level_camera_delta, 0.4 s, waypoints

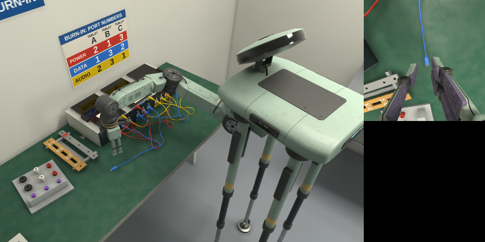R -285 1000 914, -1 100 0, 51 0 -86, 26. Base. Camera 1125, 1 67 74, 100 -1 0

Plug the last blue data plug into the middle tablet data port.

R493577489499484501500
